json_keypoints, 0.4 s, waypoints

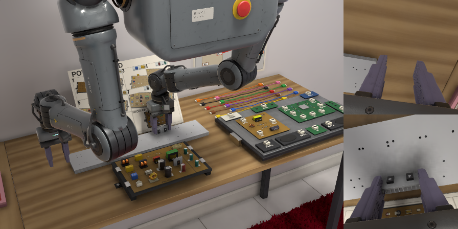R 457 -103 23, 0 0 -100, 0 100 0, 51. L 330 321 93, 0 0 -100, 0 100 0, 41. Base. Camera -787 451 840, 79 -38 -49, -45 -89 -2
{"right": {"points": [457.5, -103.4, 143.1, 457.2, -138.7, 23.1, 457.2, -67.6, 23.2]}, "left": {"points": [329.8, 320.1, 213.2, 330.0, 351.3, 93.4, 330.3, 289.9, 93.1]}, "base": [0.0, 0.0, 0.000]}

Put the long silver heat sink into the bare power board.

{"right": {"points": [419.8, -78.3, 161.9, 419.8, -108.4, 41.8, 419.8, -47.3, 42.0]}, "left": {"points": [329.7, 320.1, 213.3, 329.9, 351.3, 93.4, 330.2, 289.9, 93.1]}, "base": [-0.6, 0.0, 0.000]}
